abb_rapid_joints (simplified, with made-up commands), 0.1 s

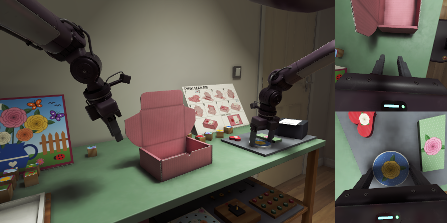R joints 11 55 -37 76 -47 -28 87, 425 -420 26, 17 -3 -98, -18 -98 0, 88. L joints 33 53 -51 96 -62 -18 23, 476 199 161, 18 -33 -93, -98 -6 -17, 31. Torso joints 916. Base. Camera -93 346 323, 85 -49 -17, -50 -86 -3
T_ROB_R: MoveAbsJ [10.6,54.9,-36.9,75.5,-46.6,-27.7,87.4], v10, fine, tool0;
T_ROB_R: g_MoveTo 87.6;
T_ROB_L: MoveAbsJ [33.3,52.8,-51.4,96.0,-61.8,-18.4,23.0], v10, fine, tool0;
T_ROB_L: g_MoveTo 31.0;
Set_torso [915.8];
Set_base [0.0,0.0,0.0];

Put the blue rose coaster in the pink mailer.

T_ROB_R: MoveAbsJ [10.3,55.7,-36.3,77.0,-47.6,-27.9,88.4], v60, fine, tool0;
T_ROB_R: g_MoveTo 74.7;
Set_base [0.3,0.0,0.0];
